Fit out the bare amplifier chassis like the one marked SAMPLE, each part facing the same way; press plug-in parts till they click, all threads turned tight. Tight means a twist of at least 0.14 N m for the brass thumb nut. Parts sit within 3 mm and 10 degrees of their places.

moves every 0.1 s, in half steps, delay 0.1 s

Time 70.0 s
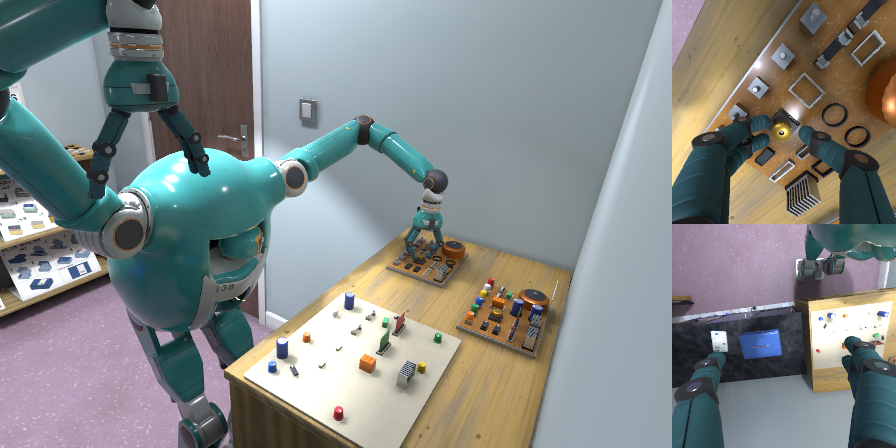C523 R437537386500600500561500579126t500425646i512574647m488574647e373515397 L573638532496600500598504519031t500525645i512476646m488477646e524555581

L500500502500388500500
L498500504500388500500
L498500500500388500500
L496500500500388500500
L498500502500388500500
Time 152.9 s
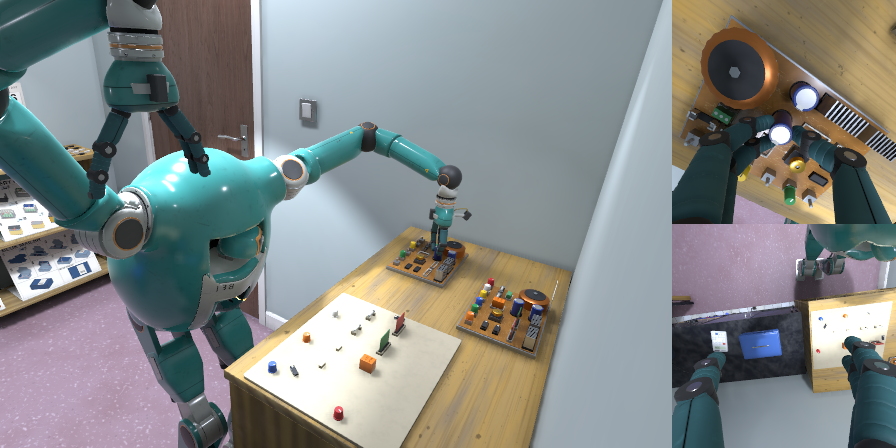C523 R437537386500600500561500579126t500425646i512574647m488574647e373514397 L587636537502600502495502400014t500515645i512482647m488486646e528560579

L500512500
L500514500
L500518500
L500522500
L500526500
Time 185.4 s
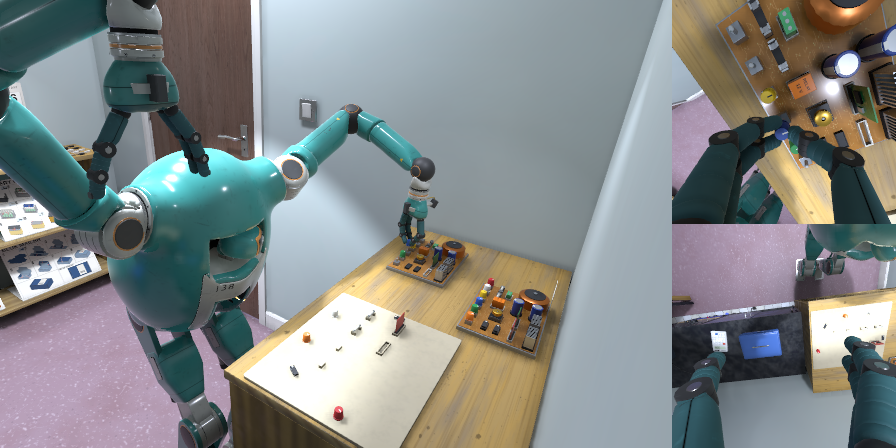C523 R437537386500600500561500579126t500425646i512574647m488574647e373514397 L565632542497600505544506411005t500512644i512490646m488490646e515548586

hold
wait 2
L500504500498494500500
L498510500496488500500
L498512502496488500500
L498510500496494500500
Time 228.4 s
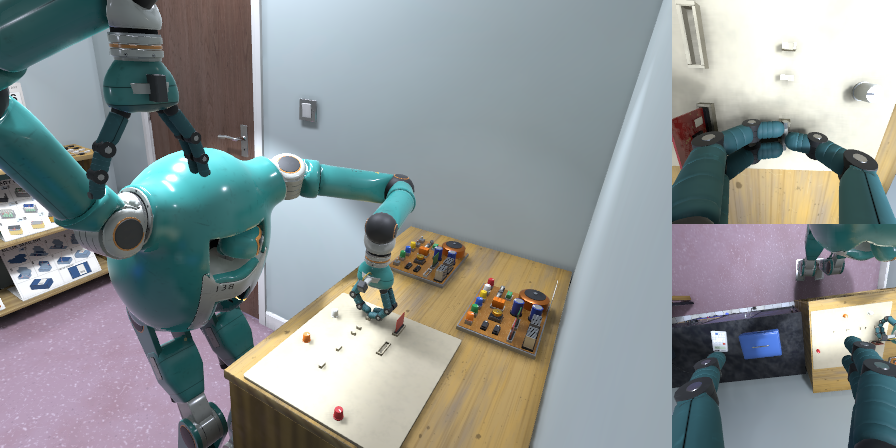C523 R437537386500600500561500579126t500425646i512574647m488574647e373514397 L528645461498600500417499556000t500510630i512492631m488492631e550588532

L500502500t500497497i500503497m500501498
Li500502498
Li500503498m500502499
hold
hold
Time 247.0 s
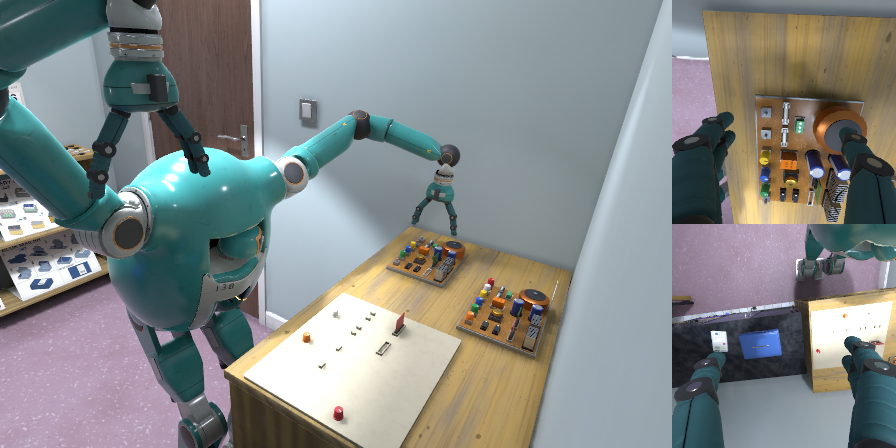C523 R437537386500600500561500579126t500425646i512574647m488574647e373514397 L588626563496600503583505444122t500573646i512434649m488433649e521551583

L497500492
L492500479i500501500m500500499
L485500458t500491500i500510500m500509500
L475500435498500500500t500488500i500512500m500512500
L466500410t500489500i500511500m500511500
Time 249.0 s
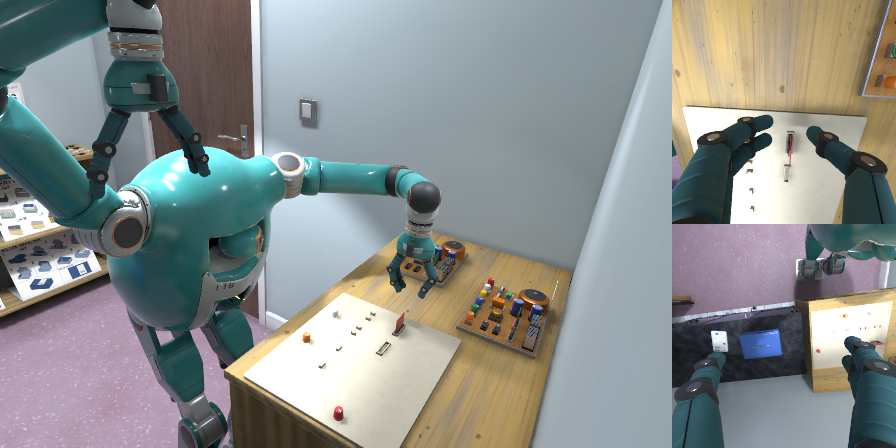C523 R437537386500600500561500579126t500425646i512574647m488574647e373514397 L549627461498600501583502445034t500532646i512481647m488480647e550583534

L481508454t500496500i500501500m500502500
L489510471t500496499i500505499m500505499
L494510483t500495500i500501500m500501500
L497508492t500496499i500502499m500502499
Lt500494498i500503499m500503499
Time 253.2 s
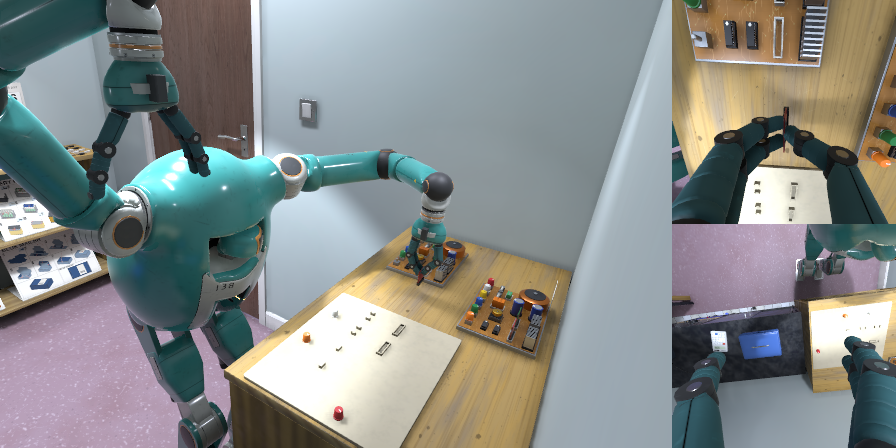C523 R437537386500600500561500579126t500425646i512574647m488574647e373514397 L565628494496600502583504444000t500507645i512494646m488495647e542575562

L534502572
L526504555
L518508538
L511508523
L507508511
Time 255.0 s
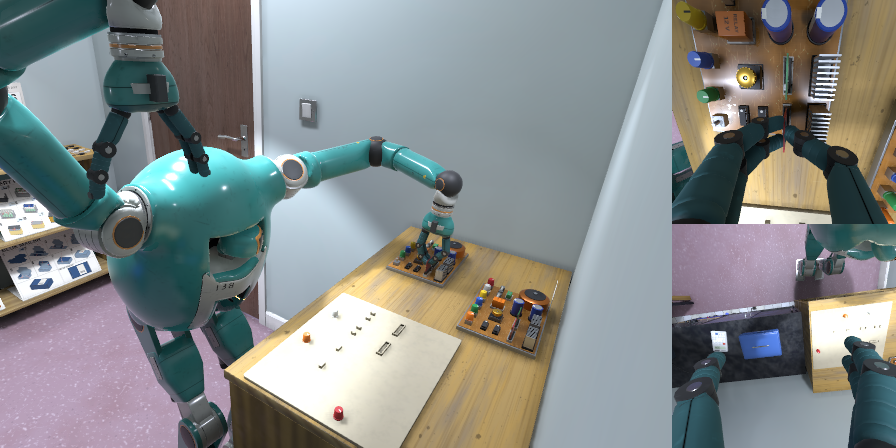C523 R437537386500600500561500579126t500425646i512574647m488574647e373514397 L575633514493600504581508442000t500507645i512494646m488495647e536570572

L500510500
L500512500
L500514500
L500516500
L498516502
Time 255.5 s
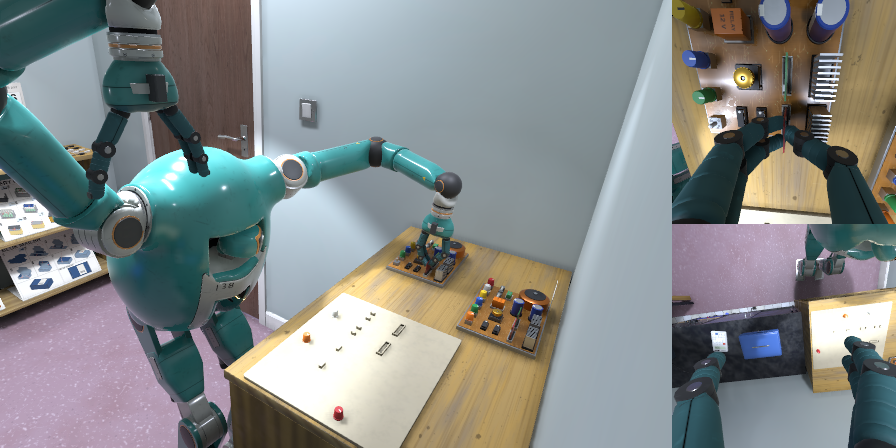C523 R437537386500600500561500579126t500425646i512574647m488574647e373514397 L575634514493600503581508442000t500507645i512494646m488495647e536570572

L498514502
hold
hold
L500508500t500490496i500508497m500509496
L500504500t500501500i500501500m500501500
L500502500t500502500i500499500m500499500
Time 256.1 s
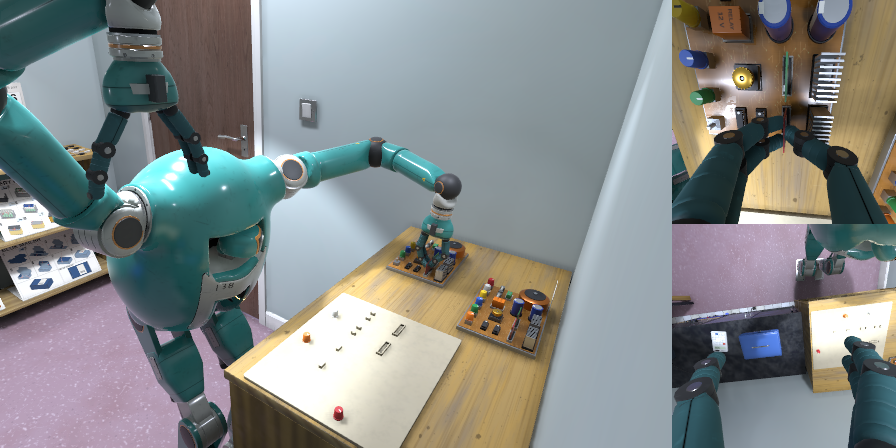C523 R437537386500600500561500579126t500425646i512574647m488574647e373514397 L575635514493600504581508442000t500507645i512494646m488495647e536570572

L500500500t500503500i500497500m500497500
Lt500503500i500496500m500496500
Lt500507500i500492500m500491500
hold
Lt500504500
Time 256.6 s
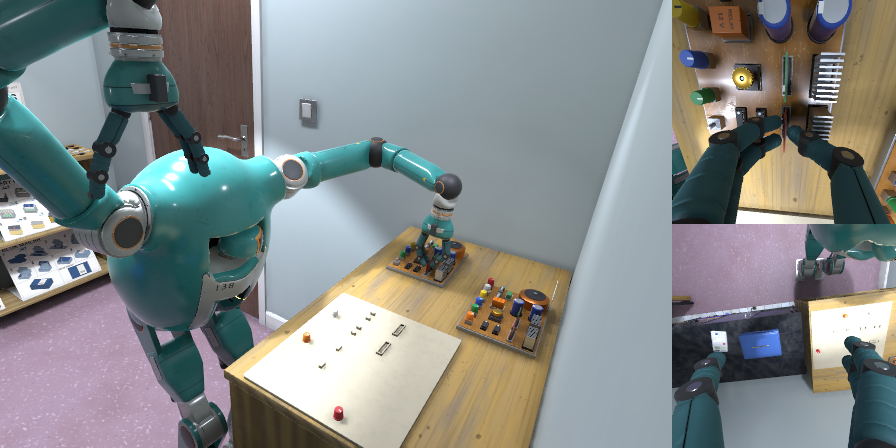C523 R437537386500600500561500579126t500425646i512574647m488574647e373514397 L575635514493600504581508442008t500514645i512488646m488489647e536570572

L498498500
L496486498
L493474493
L474466477498502500500
L451466456t500503500i500497500m500498499
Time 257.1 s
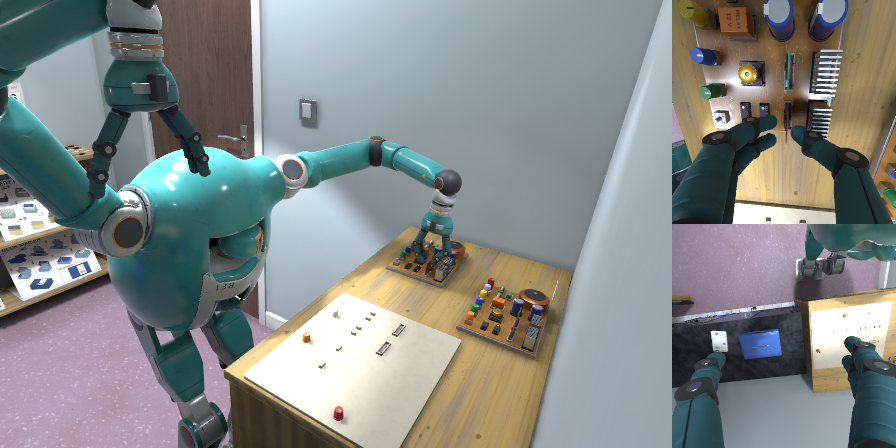C523 R437537386500600500561500579126t500425646i512574647m488574647e373514397 L573631513493600503581508442015t500516645i512485647m488484647e536570572

L427476433500502498500e510498483
L411488415498502498500i500498500m500498500
L402496408498502500500
L402500410498502500500
L402504410498504498500
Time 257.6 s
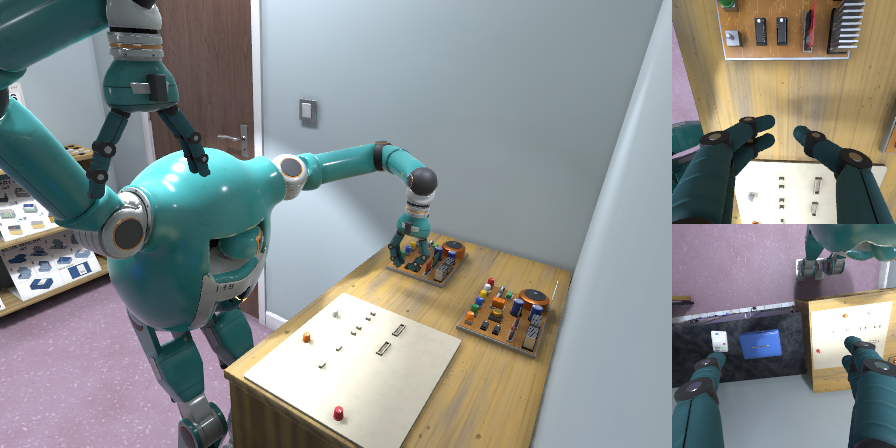C523 R437537386500600500561500579126t500425646i512574647m488574647e373514397 L551627493495600502580506440020t500519645i512482647m488482647e540571566

L402504408
L400504408498502500500
L400504410498502500500
L402504410498502498500
L402504410498504498500e507506368
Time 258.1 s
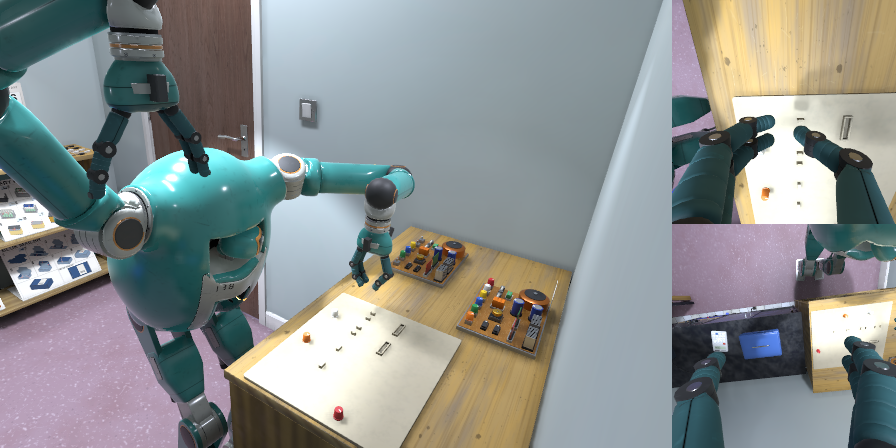C523 R437537386500600500561501579126t500425646i512574647m488574647e373514397 L524628468497600501578503438020t500519645i512482647m488482647e549583540

L402504410e495488367
L403504412500502500500e483494367
L410508421498502500500e474506378
L423512431498502500500
L442518447498502500500
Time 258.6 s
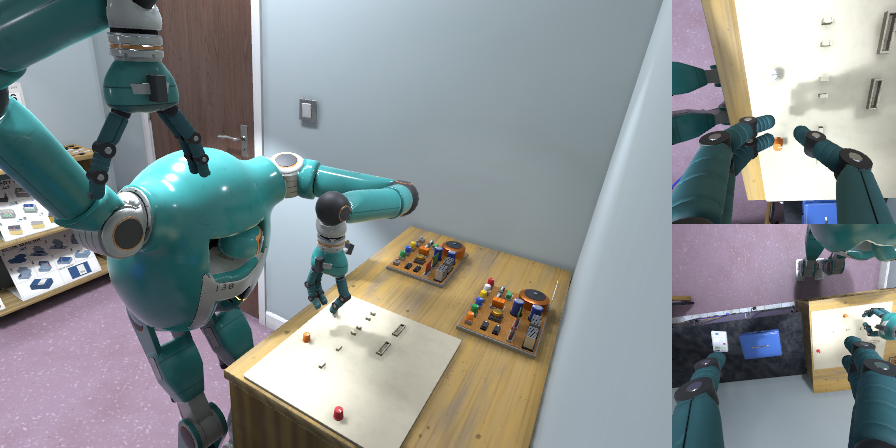C523 R437537385500600500561500579126t500425646i512574647m488574647e373514397 L499630445499600501577501436020t500519645i512482647m488482647e547584504

L458520461
L474522477
L487520488
L494516495
L498508498
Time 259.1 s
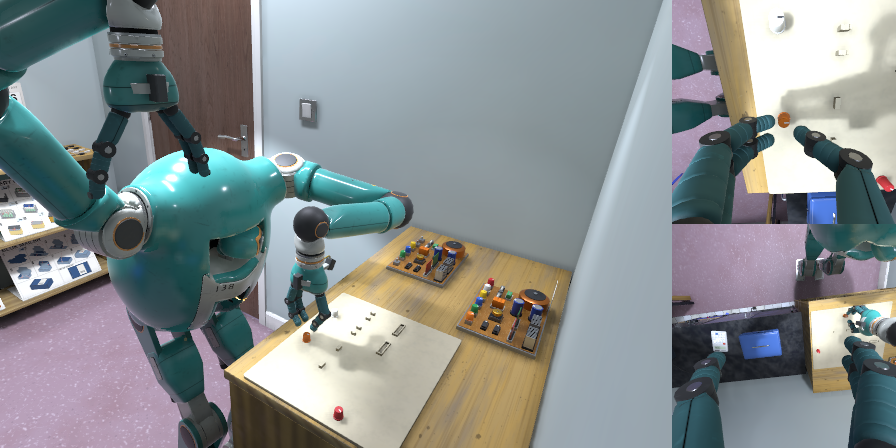C523 R437537386500600500561500579126t500425646i512574647m488574647e373514397 L490635437500600501576501435020t500519645i512482647m488482647e541587490

L500504500
hold
hold
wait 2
L502508500500498498500
L502518498500494498500
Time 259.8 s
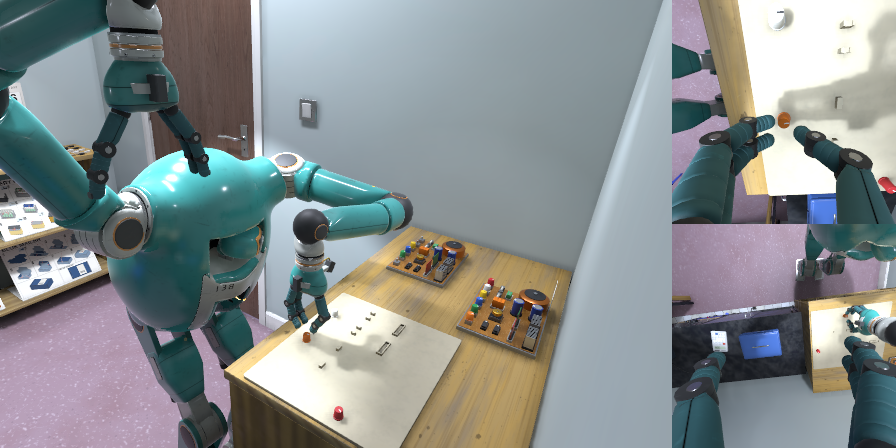C523 R437537386500600500561500579126t500425646i512574647m488574647e373514397 L490636437500600500576500435020t500519645i512482647m488482647e541588490

L502524498500494500500
L504524498500494500500
L502518500
L500514500
L500510500
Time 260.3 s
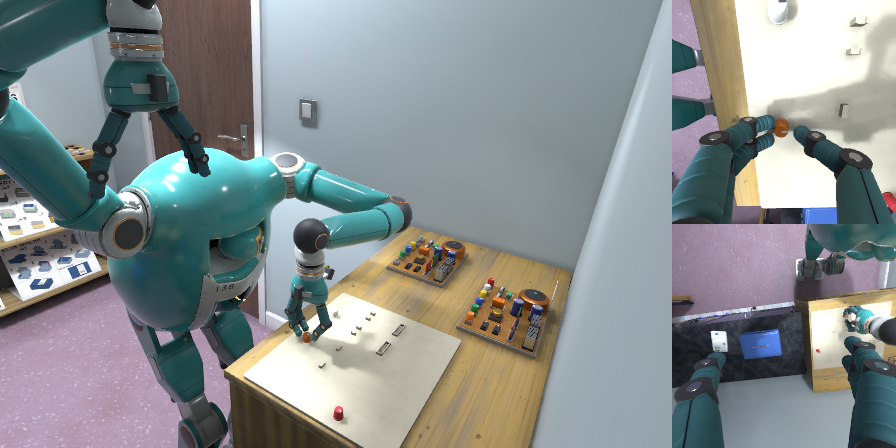C523 R437537386500600500561500579126t500425646i512574647m488574647e373514397 L491641437500600500579500439020t500519645i512482647m488482647e541591491

Lt500497500i500504500m500504500
L500502500t500496500i500505500m500505500
Lm500505500
Lt500496501i500505500m500505500
Lt500496501i500505500m500505500
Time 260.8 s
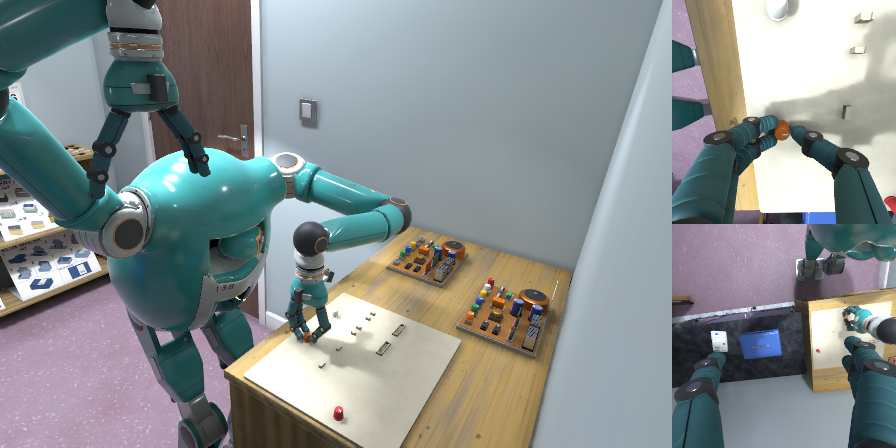C523 R437537386500600500561500579126t500425646i512574647m488574647e373514397 L491643437500600500579500439014t500516645i512485647m488485647e541592491

Lt500496500i500505500m500505500
Lt500498499i500501499m500501499
Lt500492496i500505497m500506497
Lt500486493i500509495m500510495
Lt500483492i500513495m500514494
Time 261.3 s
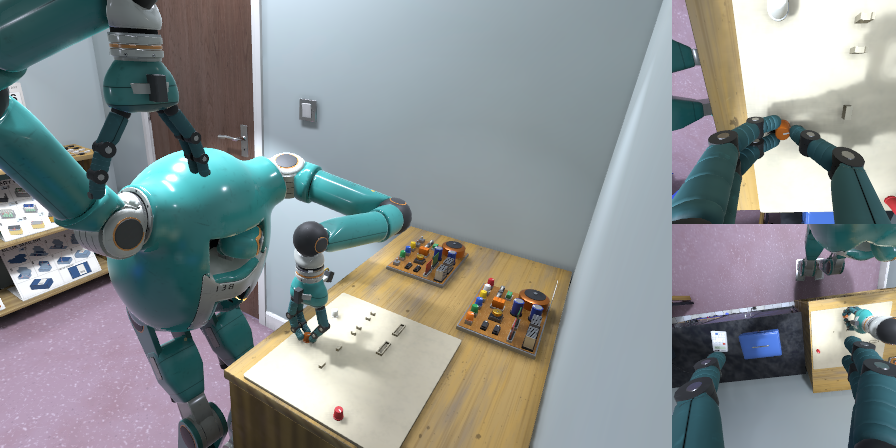C523 R437537386500600500561500579126t500425646i512574647m488574647e373514397 L491643437500600500579500439008t500514646i512489646m488488647e541592491

hold
Li500510496m500514494
hold
hold
L502488504i500511495
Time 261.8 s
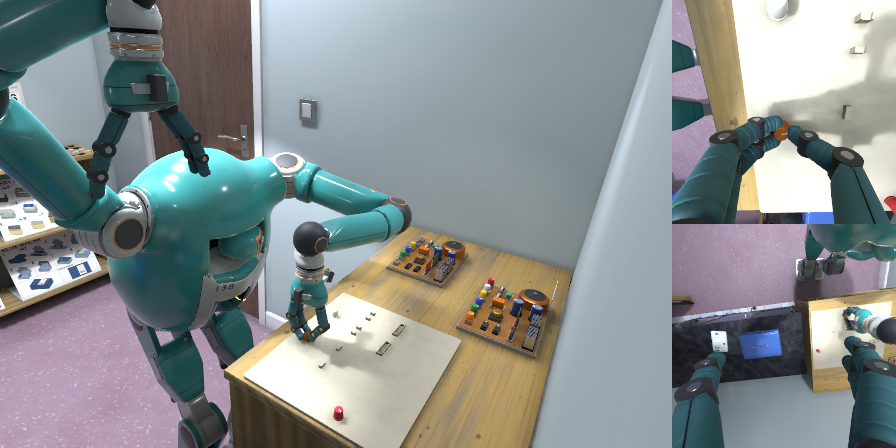C523 R437537386500600500561500579126t500425646i512574647m488574647e373514397 L491643437500600500579500439005t500511645i512490646m488489646e541592491

L507476511
L523470529
L539468551502498500500
L554474577502498502500
L566482594
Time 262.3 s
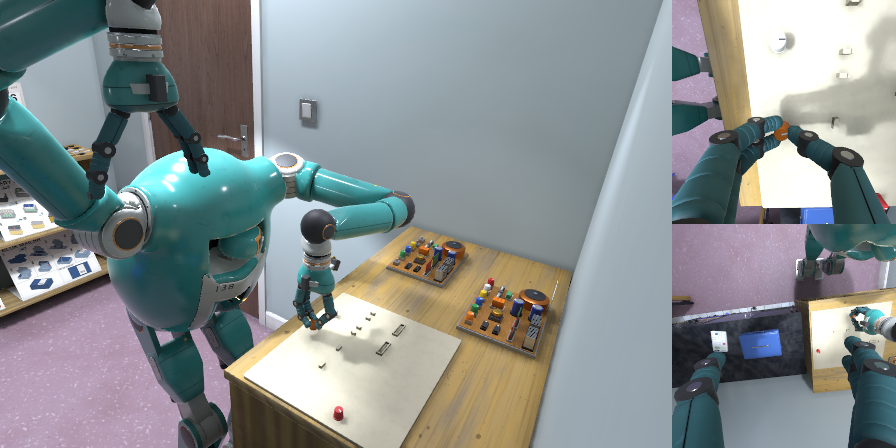C523 R437537386500600500561500579126t500425646i512574647m488574647e373514397 L496637443500600501580500439005t500511645i512490646m488489646e544588498

L571488601502498502500
L573492601
L573494601502498502500e499466647
L573492601e483456645
L573492601504498500500e472452644
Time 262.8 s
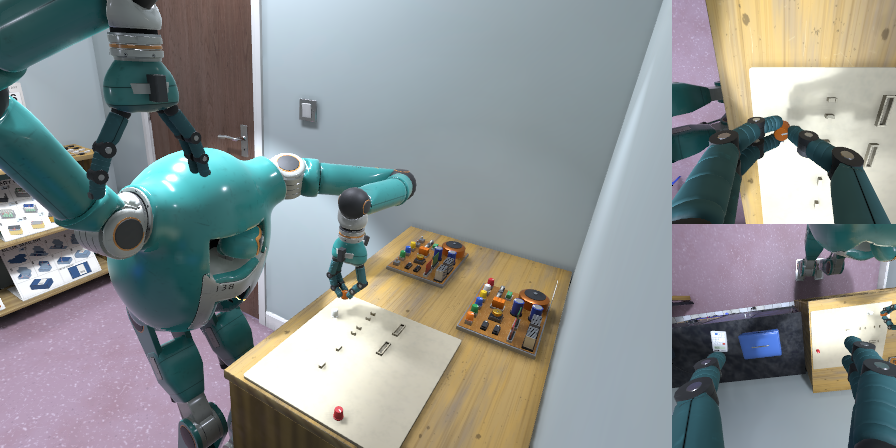C523 R437537386500600500561500579126t500425646i512574647m488574647e373514397 L515633470498600501581502441005t500511645i512490646m488489646e550582535

L573494601504498500500e457446634
L573492601502498502500
L573492603502498502500
L573492603504498500500
L573492599502498500500
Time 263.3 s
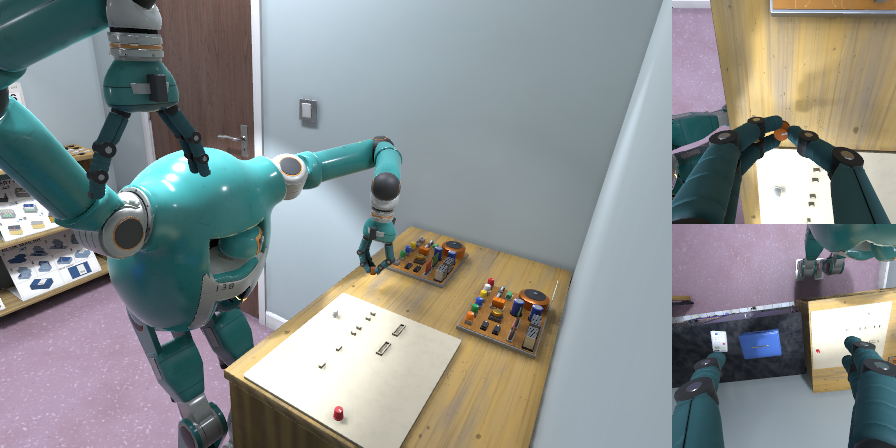C523 R437537386500600500561500579126t500425646i512574647m488574647e373514397 L534631498496600503582505442005t500511645i512490646m488489646e536566570

L566494590502498500500
L557498581502498500500
L545502566
L535504548
L522506533502500500500
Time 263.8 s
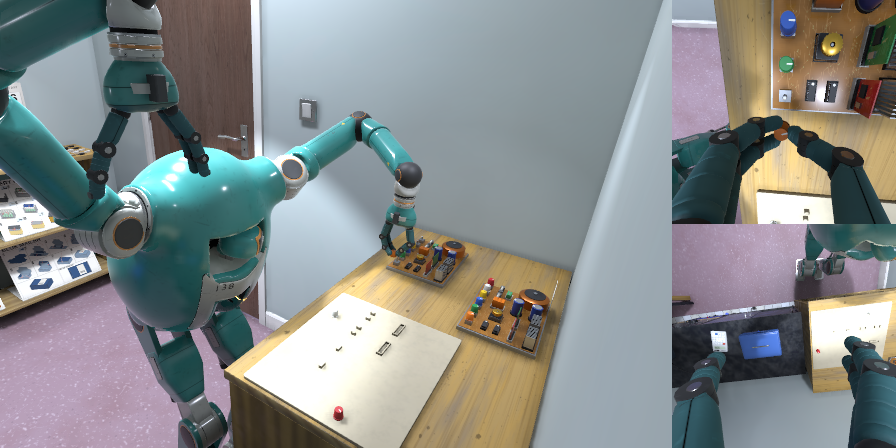C523 R437537386500600500561500579126t500425646i512574647m488574647e373514397 L551630521495600504583506444005t500511645i512490646m488489646e521552583

L514508520
L509508511
L504506504
hold
hold
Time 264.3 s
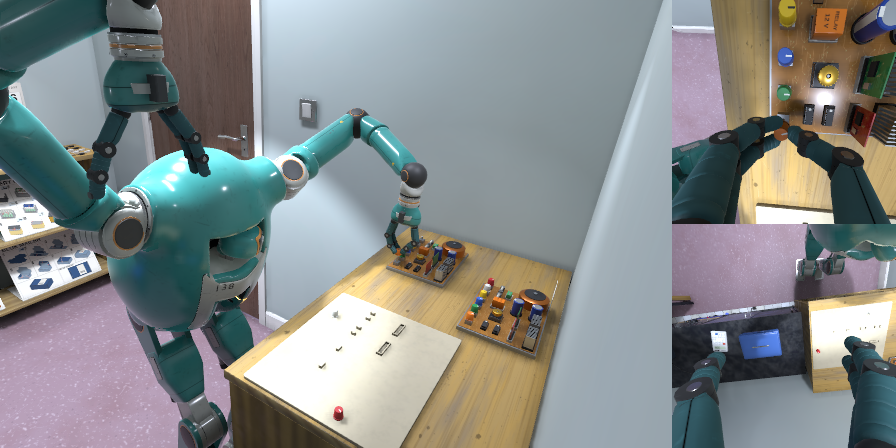C523 R437537386500600500561500579126t500425646i512574647m488574647e373514397 L554632526495600504583507444005t500511645i512490646m488489646e520550583

hold
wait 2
L500500500500512500500
L500500500500524502500
L500500498500528504500
L500500498500528502500
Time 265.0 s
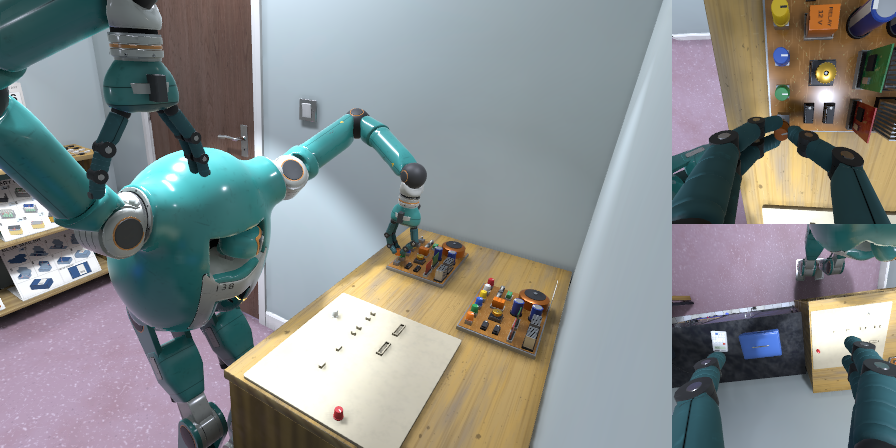C523 R437537386500600500561500579126t500425646i512574647m488574647e373514397 L554632526495600505577507437005t500511644i512490646m488489646e520551583

L498500498500528502500
L498500500502528502500
L500504500502522502500t500486494m500515493
L500510500500516502500
L500512500
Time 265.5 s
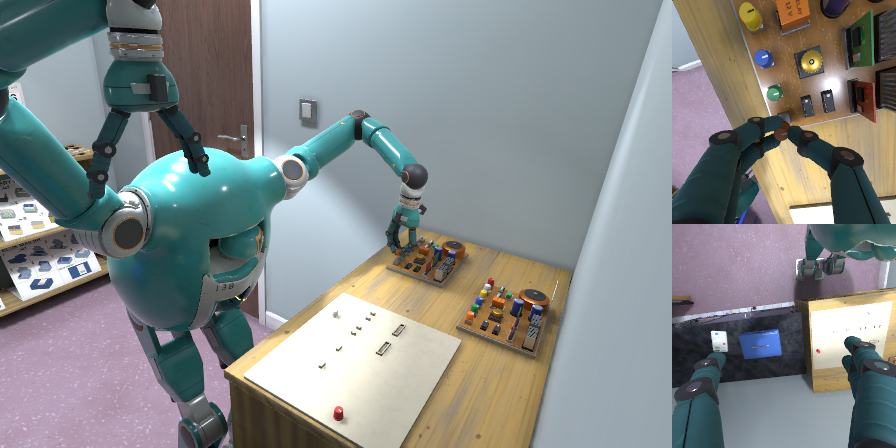C523 R437537386500600500561500579126t500425646i512574647m488574647e373514397 L554632526494600507559509420005t500512645i512490646m488489646e521552583

L500510500500502500500
L500510500
L498510500
L500510500
L500510500
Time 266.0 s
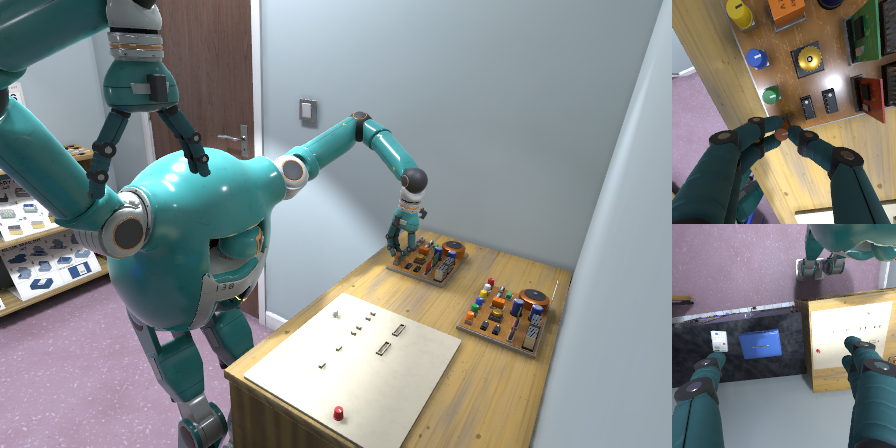C523 R437537386500600500561500579126t500425646i512574647m488574647e373514397 L554635526493600507556509418005t500512645i512491646m488490646e522553582

L500510500
L500508500
L500510500
L500510500
L500512500
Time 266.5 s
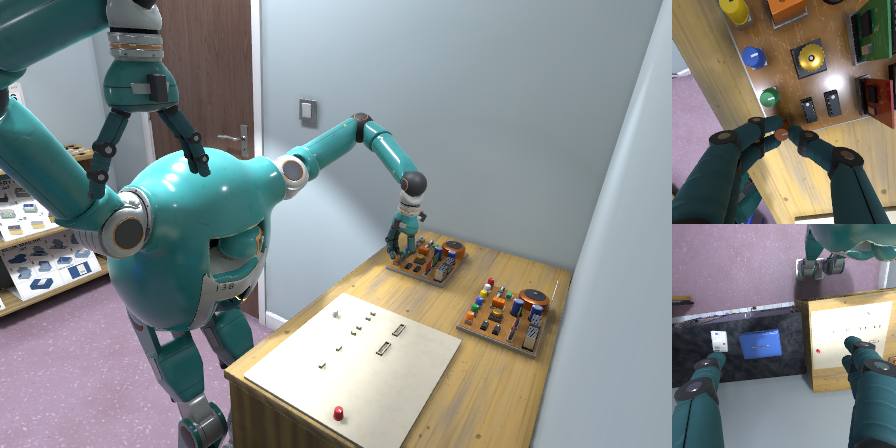C523 R437537386500600500561500579126t500425646i512574647m488574647e373514397 L554637526494600507556509418005t500512645i512491646m488490646e523553582

L500516500
L500520500
L500522500m500513495
L500520500t500485493m500512496
hold
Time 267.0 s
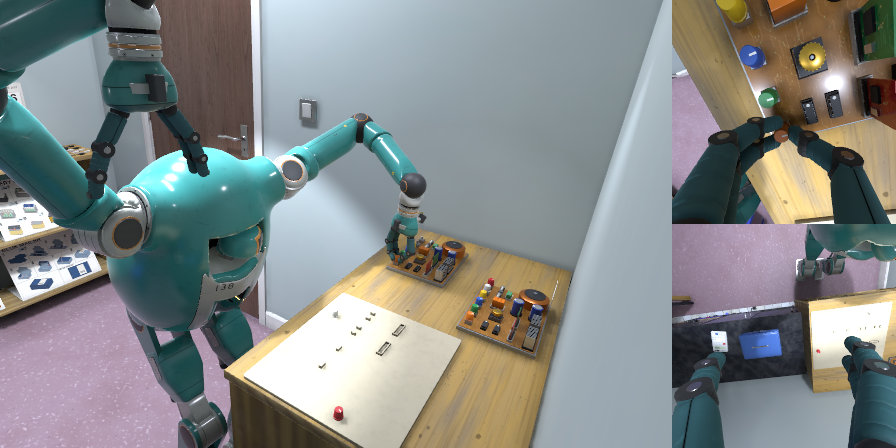C523 R437537386500600500561500579126t500425646i512574647m488574647e373514397 L554639526494600507556509418004t500512645i512491645m488490645e523554582

hold
L500512500t500493497i500506498m500507498
L500506500t500501500i500501500m500501500
L500502500t500502500i500499500m500499499
L500498500t500503500i500498500m500498499
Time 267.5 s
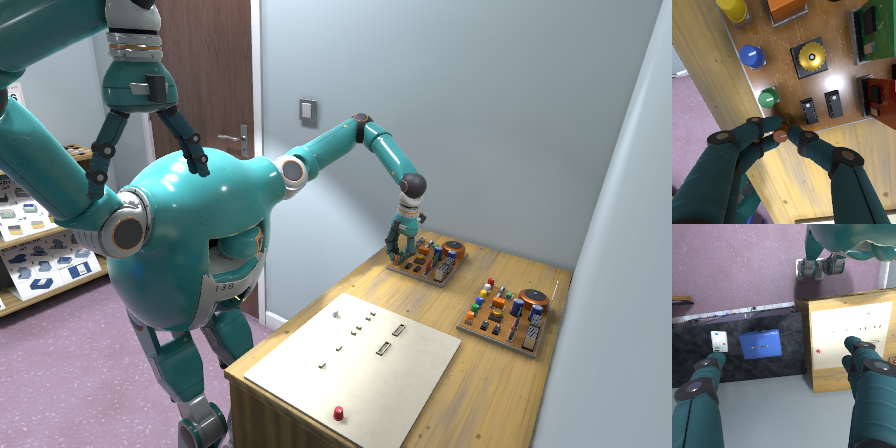C523 R437537386500600500561500579126t500425646i512574647m488574647e373514397 L554638526494600507556509418006t500512644i512490645m488489646e523554582

Lt500504500i500497500m500497499
Li500497500m500497500
Li500497500m500497500
hold
L500498500
L500486500t500501501i500498501m500499501
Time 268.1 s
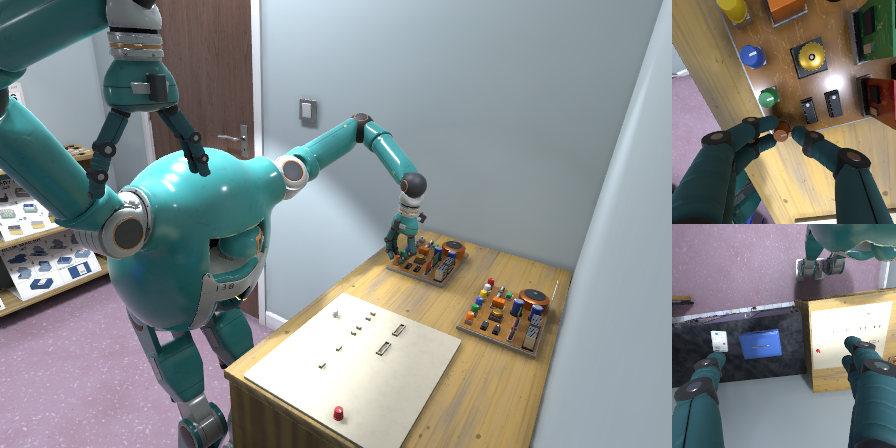C523 R437537386500600500561500579126t500425646i512574647m488574647e373514397 L554638526494600507556509418015t500517645i512485645m488484646e523554582

L498472498t500502501i500498501m500498501
L488456485500494500500i500498501
L474446465500486498500
L453458436500474496500i500498500
L436478410500462496500
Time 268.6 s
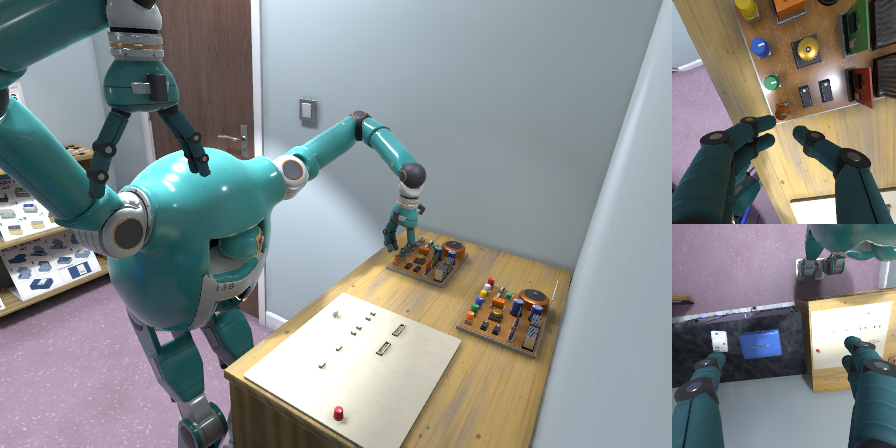C523 R437537386500600500561500579126t500425646i512574647m488574647e373514397 L551629522494600506560509421018t500518645i512483646m488483647e522552582

L427498399498458496500e564558453
L425508397498456498500e572564434
L425512397498456498500
L423514397498454496500
L423514395498454496500
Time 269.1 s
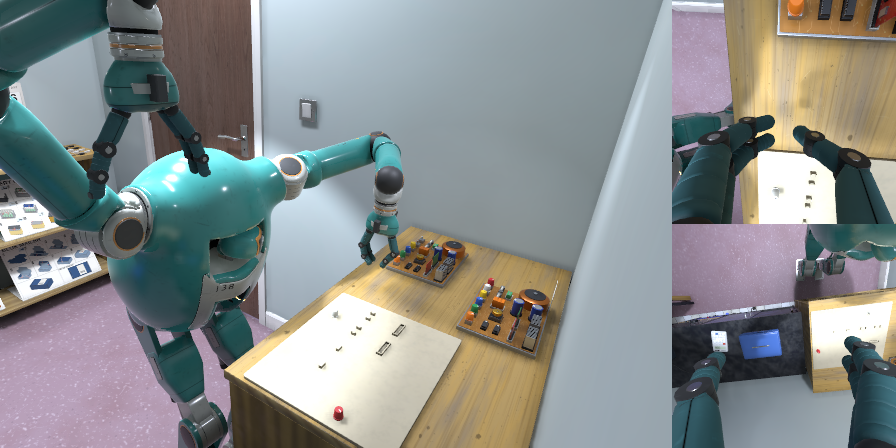C523 R437537386500600500561500579126t500425646i512574647m488574647e373514397 L532628496497600504586505448019t500519645i512482646m488482647e538567567

L425514397496456498500
L432514408496460498500
L441514421498466498500e517528385
L453514438498472500500
L465514454498478500500
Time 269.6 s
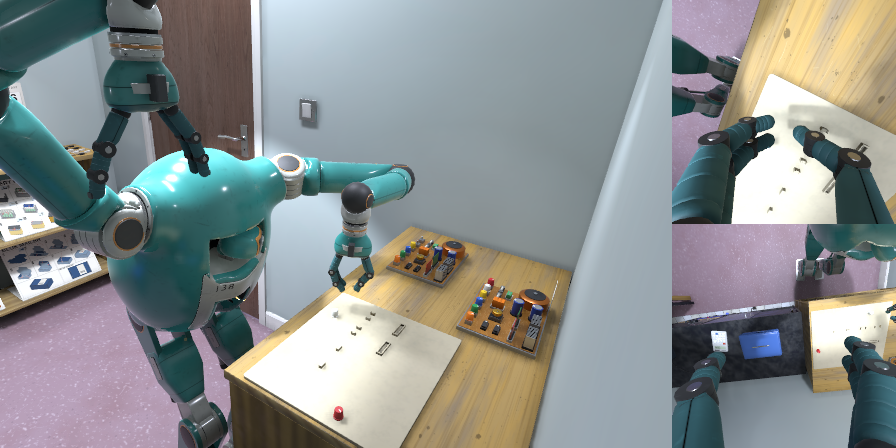C523 R437537386500600500561500579126t500425646i512574647m488574647e373514397 L514632470500600502599501484019t500519645i512482646m488482647e550582533

L477514469498486500500
L486512480498492500500
L493510489
L496506496
hold
